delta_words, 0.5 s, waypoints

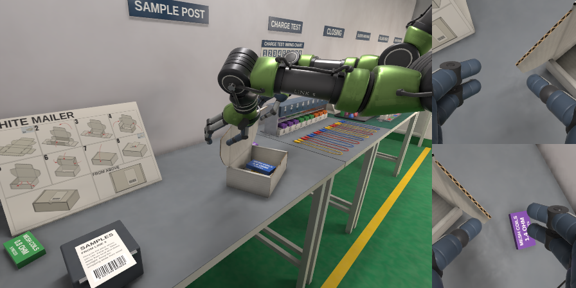R 187 235 957, -63 77 10, -25 -33 91, 46, tips 0 -32 145, 12 31 146, -12 31 147. L 13 233 628, -44 77 47, 90 33 30, 46, tips 0 32 145, 12 -31 147, -12 -31 147. Base. Camera 432, 0 37 93, 100 0 0

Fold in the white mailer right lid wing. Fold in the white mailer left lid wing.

R left 22 down 20 near 41 tipnear 1 tipright 3 open 1t500500500i500500500m500500500 L right 19 down 19 away 46 tipnear 1 cw 1 tipright 3t500500501i500500501m500500500 B500500500
